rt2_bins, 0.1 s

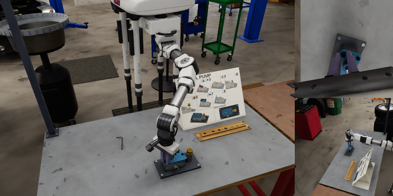R 846 -301 80, -1 1 -100, -91 -40 0, 16. Base. Camera 1452 -618 872, -78 31 -55, 39 92 -3

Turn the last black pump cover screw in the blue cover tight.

0 128 128 128 128 128 129 254 128 128 128
